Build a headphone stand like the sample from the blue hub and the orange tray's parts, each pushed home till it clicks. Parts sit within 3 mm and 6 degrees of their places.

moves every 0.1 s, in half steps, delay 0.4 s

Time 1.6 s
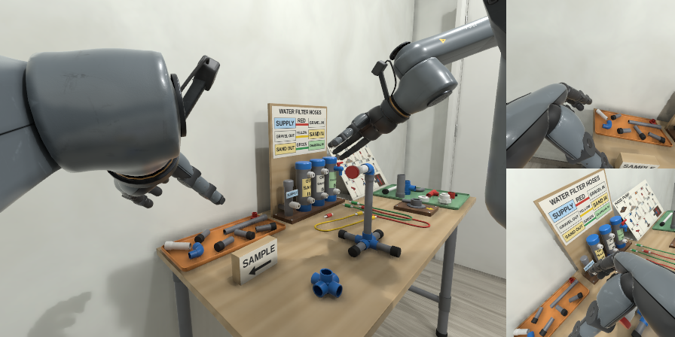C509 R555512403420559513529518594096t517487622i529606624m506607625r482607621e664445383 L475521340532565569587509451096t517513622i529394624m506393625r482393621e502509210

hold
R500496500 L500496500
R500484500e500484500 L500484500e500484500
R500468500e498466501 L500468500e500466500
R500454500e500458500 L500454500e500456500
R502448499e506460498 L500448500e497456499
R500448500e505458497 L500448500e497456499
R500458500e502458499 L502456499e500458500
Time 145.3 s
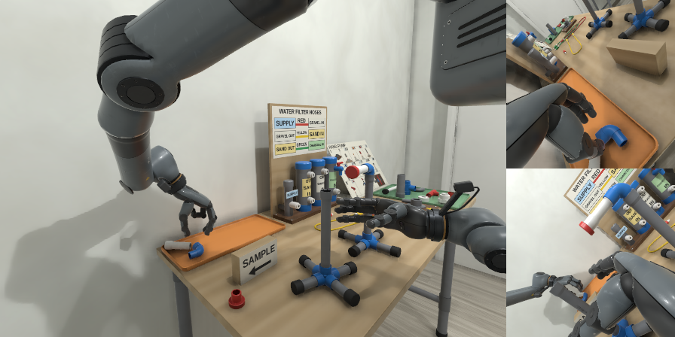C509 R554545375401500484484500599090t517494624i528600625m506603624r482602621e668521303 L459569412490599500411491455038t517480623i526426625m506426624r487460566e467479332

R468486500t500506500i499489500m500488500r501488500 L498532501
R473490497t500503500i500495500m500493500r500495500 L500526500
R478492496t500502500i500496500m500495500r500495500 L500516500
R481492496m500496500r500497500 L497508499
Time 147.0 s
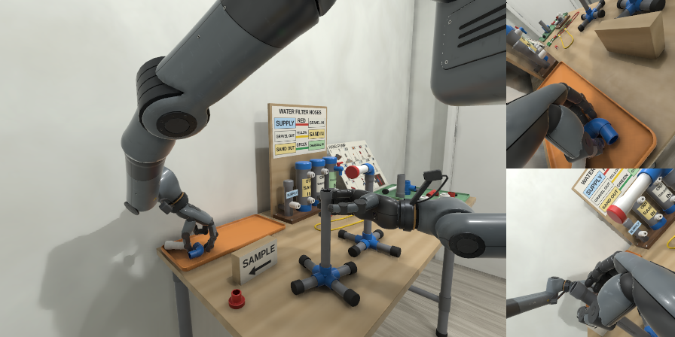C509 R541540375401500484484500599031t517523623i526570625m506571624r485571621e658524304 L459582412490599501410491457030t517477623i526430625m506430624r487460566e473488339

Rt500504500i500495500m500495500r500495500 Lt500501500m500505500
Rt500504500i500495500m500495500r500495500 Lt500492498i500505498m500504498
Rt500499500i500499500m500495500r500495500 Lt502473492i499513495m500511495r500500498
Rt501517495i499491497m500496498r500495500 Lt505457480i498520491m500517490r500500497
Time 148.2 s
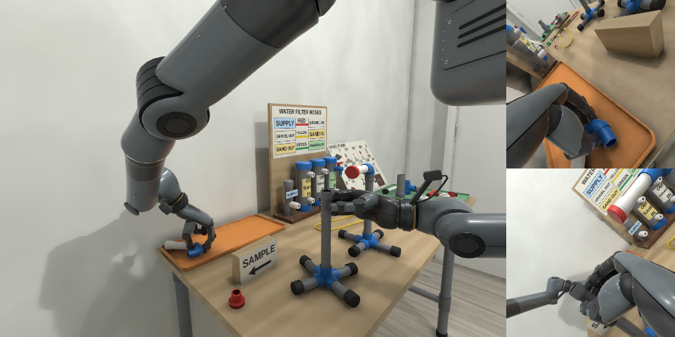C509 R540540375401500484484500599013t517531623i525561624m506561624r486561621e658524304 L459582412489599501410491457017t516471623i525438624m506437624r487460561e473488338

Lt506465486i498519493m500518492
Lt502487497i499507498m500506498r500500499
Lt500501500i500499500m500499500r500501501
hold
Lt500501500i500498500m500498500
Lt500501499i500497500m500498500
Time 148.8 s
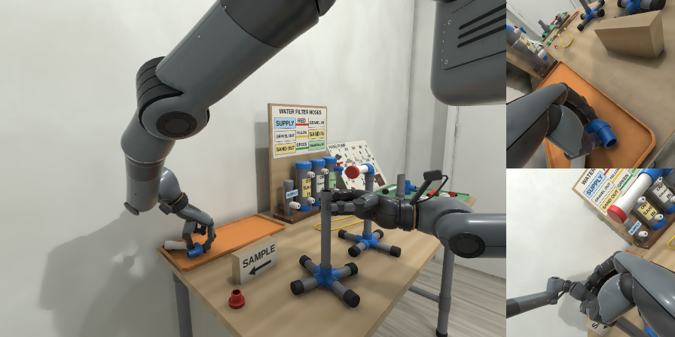C509 R540540375401500484484500599013t517531623i525561624m506561624r486561621e658524304 L459582412489599501410491457018t516472623i525438625m506437624r487459558e473488338

Lt501504499i501493500m500494500r500500502
Lt501504500i501491500r500500504
Lt501502501i501490501m500497500r500500505
Li501491501r500500505
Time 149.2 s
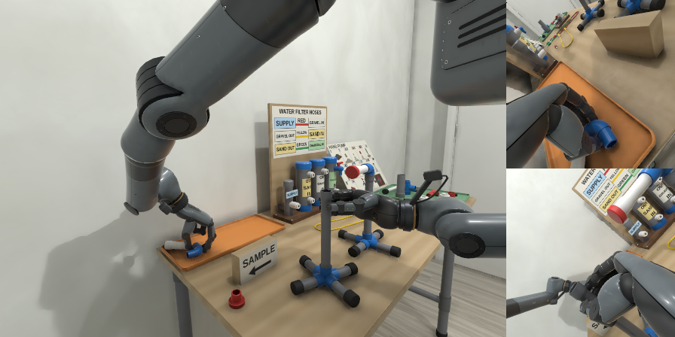C509 R540540375401500484484500599013t517531623i525561624m506561624r486561621e658524304 L459582412489599501410491457023t515475623i525437624m506435625r487460559e473488338

Lt500499500
Lt500499500r500500502
hold
Lr500500501
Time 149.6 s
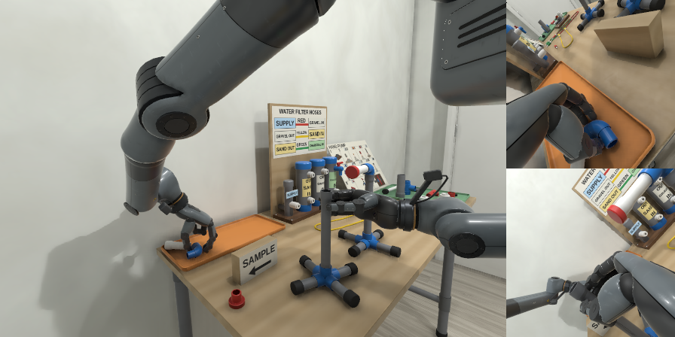C509 R540540375401500484484500599013t517531623i525561624m506561624r486561621e658524304 L459582412489599501410491457032t516479623i526431624m506429625r487460563e473488338

hold
L501504502
L499504503i500496501
hold
L498504504
L498504504i500497501
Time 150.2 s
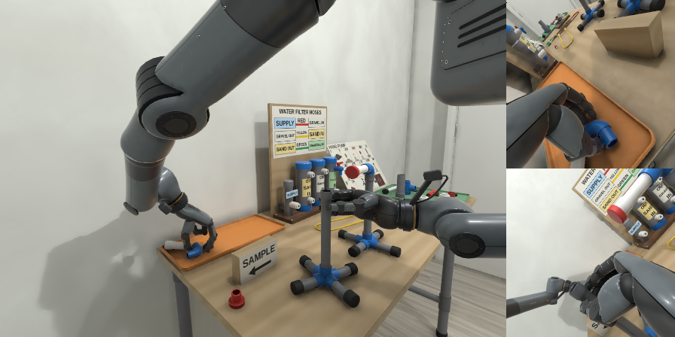C509 R540540375401500484484500599013t517531623i525561624m506561624r486561621e658524304 L459582412489599501410491457032t516478623i526429624m506430625r487460567e473488339

L498504504
Li500498501
hold
R498502501
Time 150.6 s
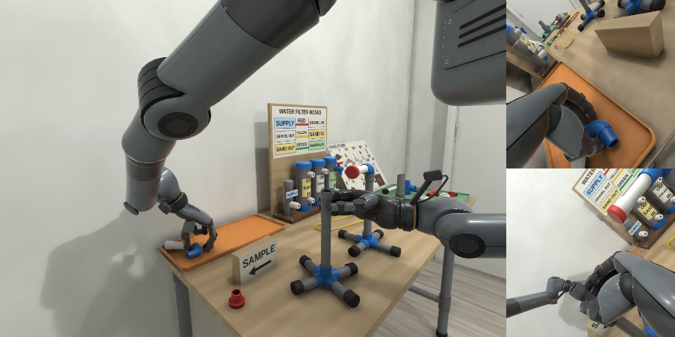C509 R540540375401500484484500599013t517531623i525561624m506561624r486561621e658524304 L459582413490599501410491457032t516478623i526428625m506430625r487460567e474488339

R498504501 Li500499500
hold
R501506502
hold
Li500500501
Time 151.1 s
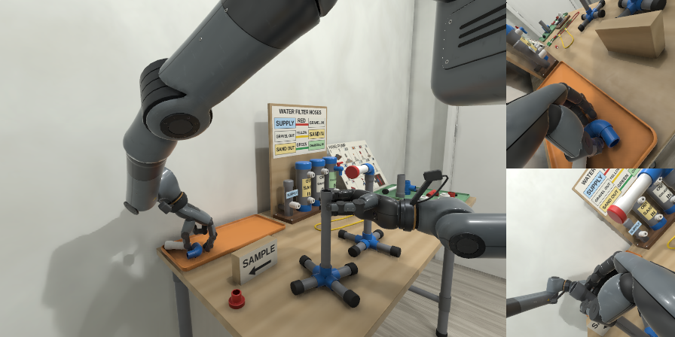C509 R540540375401500484484500599013t517531623i525561624m506561624r486561621e658524304 L459581413490599501410491457032t516478623i526428625m506430625r487460567e474488340

hold
hold
hold
R498506501t508544476m500486493 Li500499499
Lt500497500i499506499m500503500
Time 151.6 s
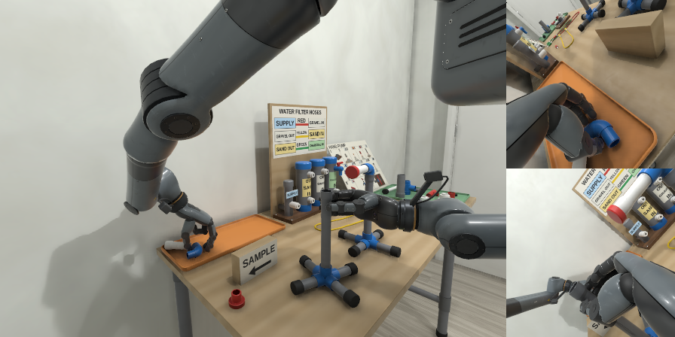C509 R541540375401499484484499599013t517531623i525561624m506561624r486561621e658524304 L459581413490599501410491457032t516478623i526429625m506430625r487460567e474488340

L498508501t500495500i499507499m500505500
L498508501i499505500m500505500
Lt500496500i500505500m500505500
Lt500501500i500504500m500501500
Li500505500
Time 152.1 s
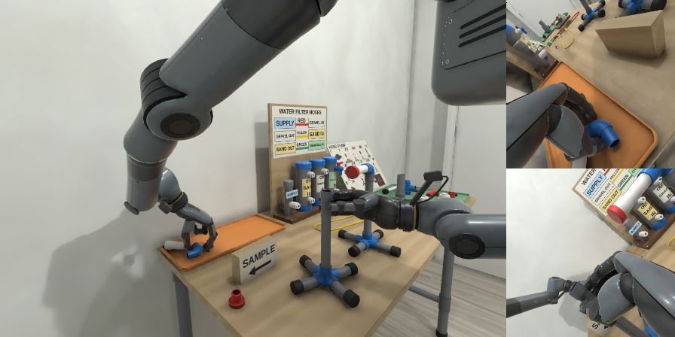C509 R540540375401499484484499599013t517531623i525561624m506561624r486561621e658524304 L459582413490599501410491457029t516476623i526431625m506431625r487460567e474488340

Lt500498500i500501500m500502500
Lt502477494i499508497m500511496r500500498
Lt505461484i499516494m500518492r500500497
Lt507453475i498523490m500523488
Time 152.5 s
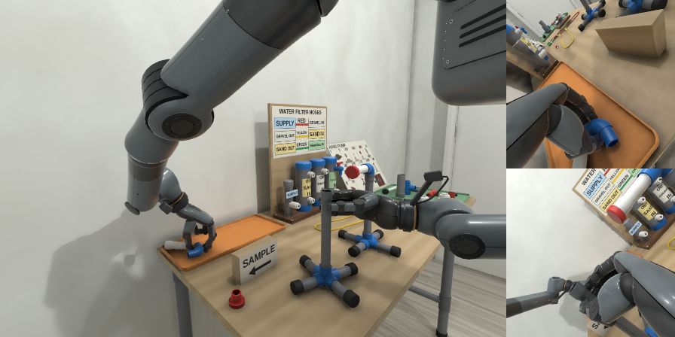C509 R541540375401499484484499599013t517531623i525561624m506561624r486561621e658524304 L459582413490599501410491457023t516475624i525436625m506434625r487460567e474488340

Lt507455476m500523487r500500497
Li498524490m500525487r500500497
hold
Lr500500497
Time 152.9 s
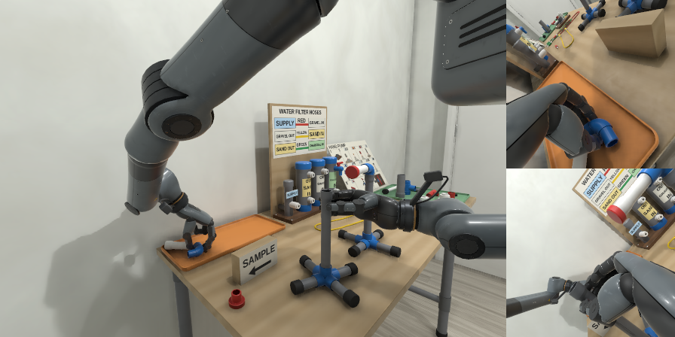C509 R540540375401499484484499599013t517531623i525561624m506561624r486561621e658524304 L459582413490599501410491457018t516471623i525437624m506436625r487460564e474488340

hold
hold
L497498499r500499498
L499488498
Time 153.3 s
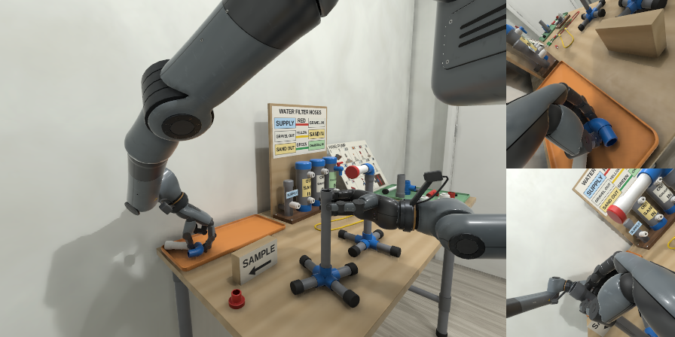C509 R540540375401499484484499599013t517531623i525561624m506561624r486561621e658524304 L459582413490599501410491457018t516471623i525437624m506436625r487460561e474488340

L506466498502500496500
L516448491506500491500i498525489r500499499
L532436480511502480500
L548432471516502470500
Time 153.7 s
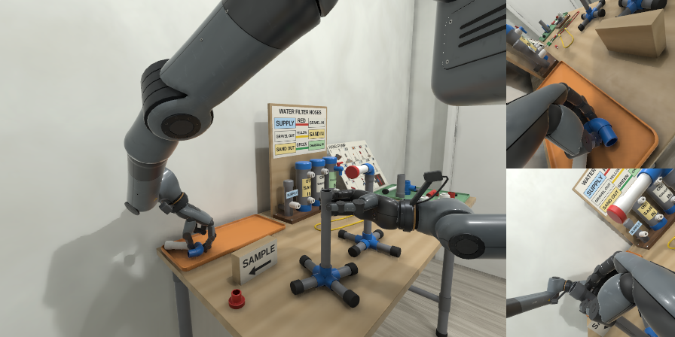C509 R540540375401499484484499599013t517531623i525561624m506561624r486561621e658524304 L459581413489599500410491457018t516470623i525437624m506436625r487459559e473487339

L563432464520504459500
L574434459525504451500
L578436455527504447500
L580438454527504447500e505518426
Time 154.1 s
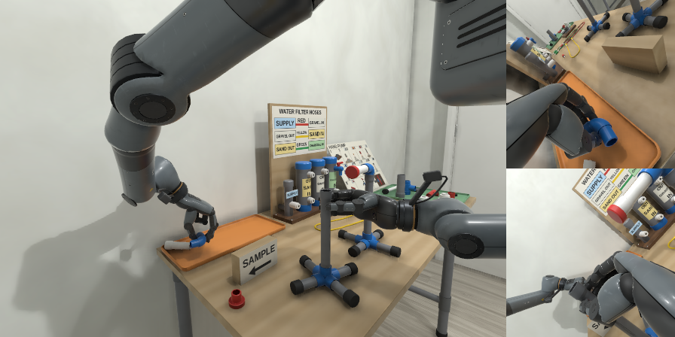C509 R540540375401499484484499599013t517531623i525561624m506561624r486561621e658524304 L465570410500600506409502458018t516470623i525437624m506436625r487458557e466480327

L580438454527504447500
L580440454527504447500
L581440456527504447500
L581440456527504447500
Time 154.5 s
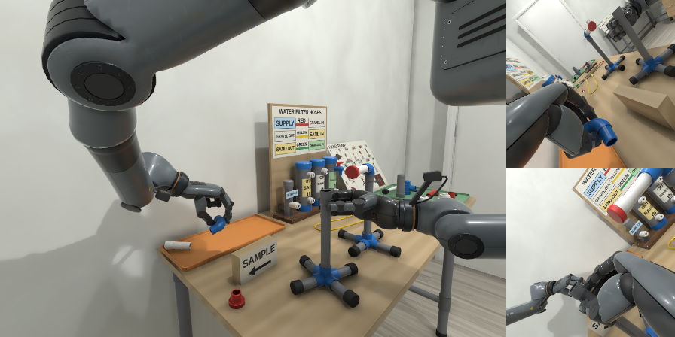C509 R540540375401499484484499599013t517531623i525561624m506561624r486561621e658524304 L482555401534591523416540464018t516470623i525437624m506436625r487458557e464480310

L581442456527504447500
L582442457527504447500
L584442459527504447500
L585444461526504450500
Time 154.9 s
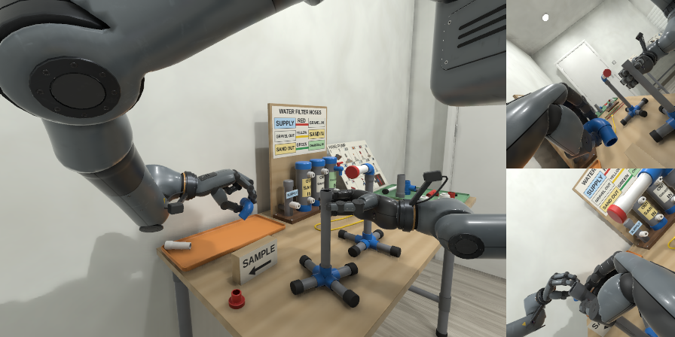C509 R540540375401499484484499599013t517531623i525561624m506561624r486561621e658524304 L501540391566566537438575477018t516470623i525437624m506436625r487458557e468485297

L582454467522502455500
L574468477518502463500
L560484492512502475500
L548498506507502485500
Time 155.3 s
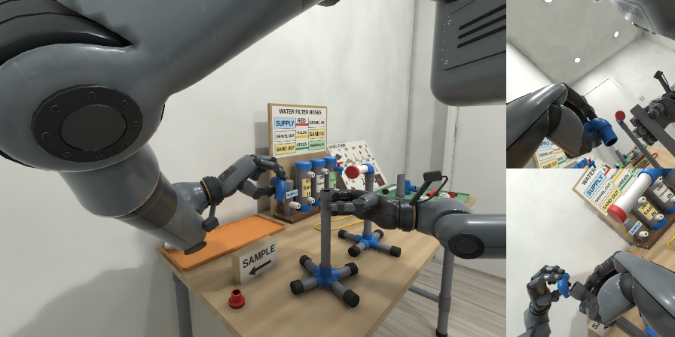C509 R540540375401499484484499599013t517531623i525561624m506561624r486561621e658524304 L519526382585529544470595495018t516470623i525437624m506436625r487458557e476494287

L533506509
L517508507
L507504503
L501500502
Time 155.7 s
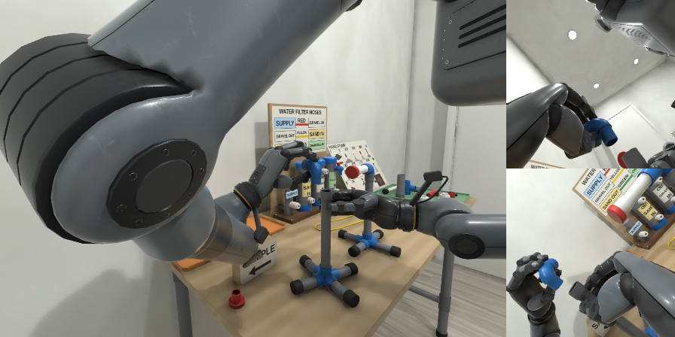C509 R540540375401499484484499599013t517531623i525561624m506561624r486561621e658524304 L534519378590503544494600506018t516470623i525437624m506436625r487458557e483503286

hold
hold
hold
hold
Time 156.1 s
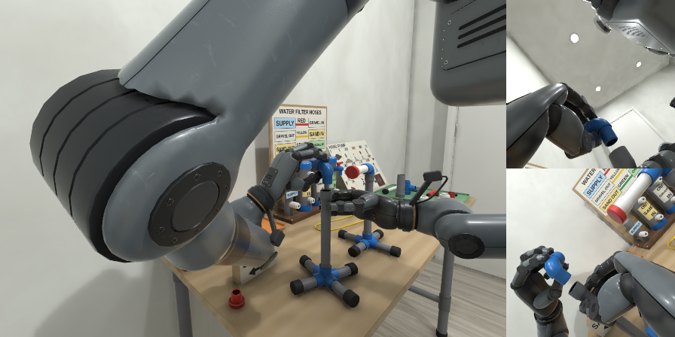C509 R540540375401499484484499599013t517531623i525561624m506561624r486561621e658524304 L538520379590501544495600507018t516470623i525437624m506436625r487458557e484504287

L498504501500504500500
L497510499499508498500
L494514499498510497500
L494516499498510497500
L497518499
L500518500
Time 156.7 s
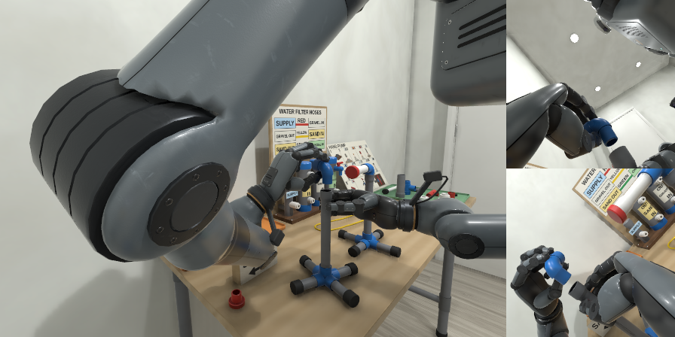C509 R540540375401499484484499599013t517531623i525561624m506561624r486561621e658524304 L537521379591501542495600507018t516470623i525437624m506436625r487458557e484504289

L500516500500502500500
L500512500
hold
hold
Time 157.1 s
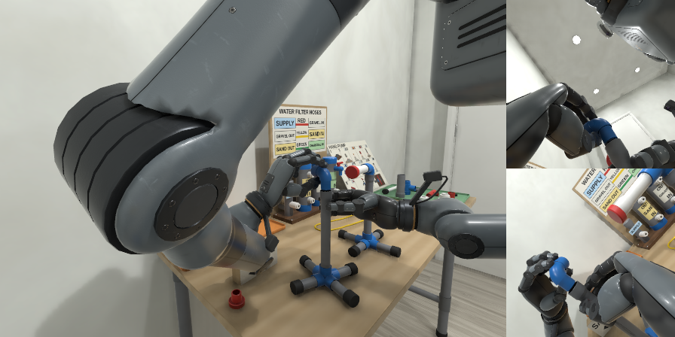C509 R540540375401499484484499599013t517531623i525561624m506561624r486561621e658524304 L537524379593500537498600506018t516470623i525437624m506436625r487458557e484506292

hold
L501502502
hold
L500504500
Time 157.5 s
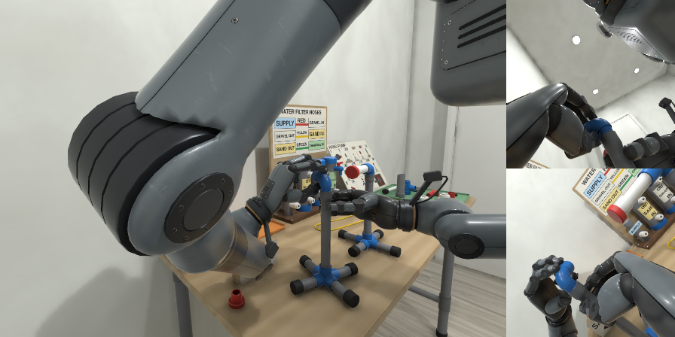C509 R540540375401499484484499599013t517531623i525561624m506561624r486561621e658524304 L537526378593500537498600506018t516470623i525437624m506436625r487458557e485506293

L500506500
L500506500
L498506501
hold
hold
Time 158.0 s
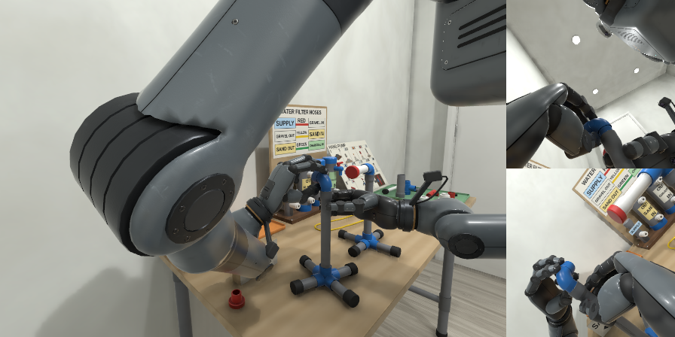C509 R540540375401499484484499599013t517531623i525561624m506561624r486561621e658524304 L537527378593500537498600506018t516470623i525437624m506435625r487458557e485506293

L500506500t507457477m500526486r500499499
L500510500
L500516500
L500522500
L498524501
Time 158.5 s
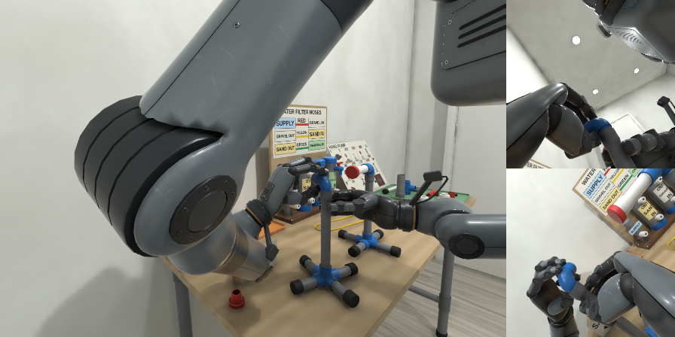C509 R540540375401499484484499599013t517531623i525561624m506561624r486561621e658524304 L537528379593500537498600507018t516470623i525437624m506435625r487458557e485507294

L498522501t506459477m500527487
hold
L499514498
L497506499
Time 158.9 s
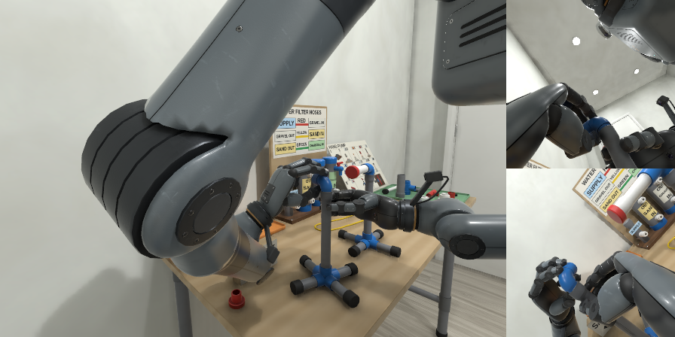C509 R541540375401499484484499599013t517531623i525561624m506561624r486561621e658524304 L537529379593498536499600507018t517467622i525434625m506433626r486457556e486508295

L498496501
L498490501
L498488501i498527489m500528486
Li498525490m500525487
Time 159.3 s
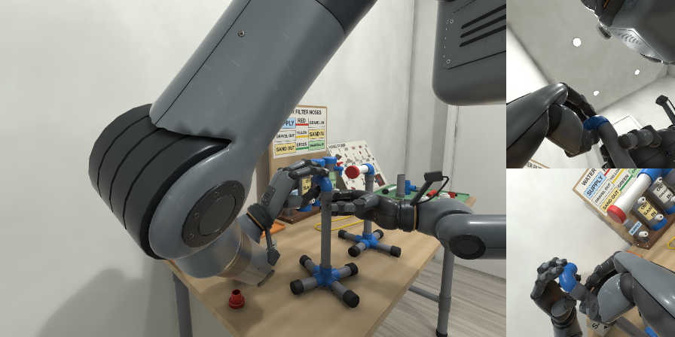C509 R541540375401499484484499599013t517531623i525561624m506561624r486561621e658524304 L537529378593498536499600507018t516466622i525432625m506431626r486457556e486508294

hold
L500496500500500500500t508456476i498522491m500522489
hold
Lt505465485i499517494m500517492
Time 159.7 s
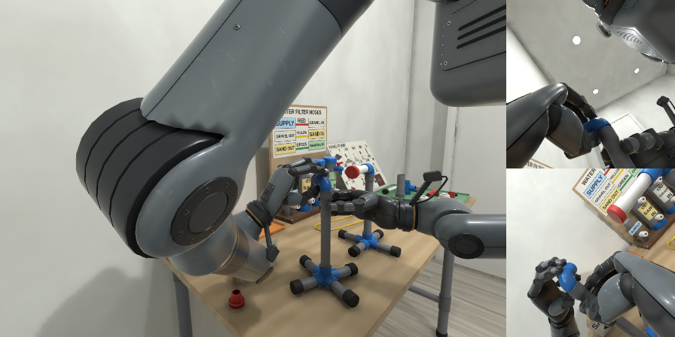C509 R540540375401499484484499599013t517531623i525561624m506561624r486561621e658524304 L537528379593500537498600506018t516470623i525437625m506435625r486457556e485507293

Lt501487497i500506499m500506498
L500498500t500501500i500499500m500499500
hold
Lt500500499i500498500m500498500
Lt500500499i500497500m500497500
Lt500504500i501494500m500494500r500501502
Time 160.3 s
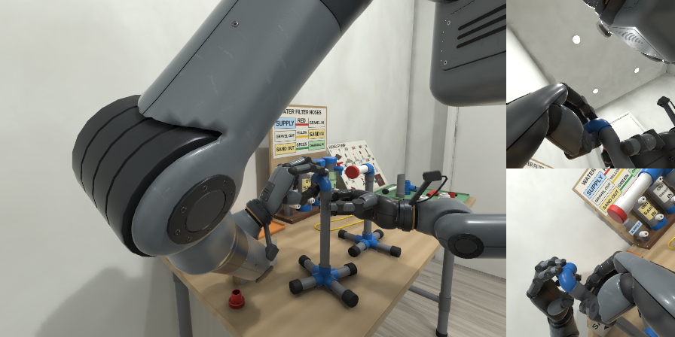C509 R540540375401499484484499599013t517531623i525561624m506561624r486561621e658524304 L537527379593500537498600506020t516473624i525437625m506435625r486457556e485507293

Lt501505500i501494500r500501505
Lr500501505
Lt501502500m500499499r500501505
L500502500t501499501i500499500r500501505
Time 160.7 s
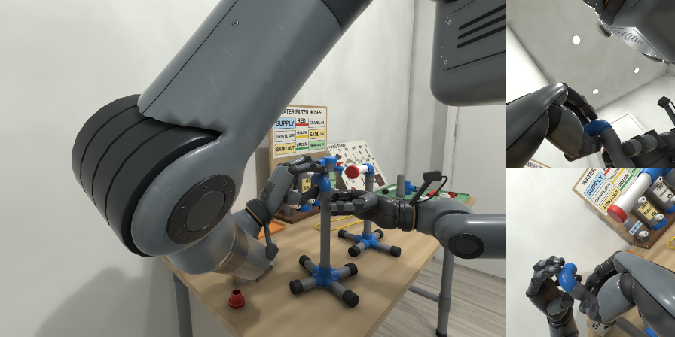C509 R540540375401499484484499599013t517531623i525561624m506561624r486561621e658524304 L537527379593500537498600506027t516476623i525433625m506431625r486457557e485506293

L500504500r500501504
L500504500r500501503
L500504500
Rt506543477i498474488m500485493 L497504499
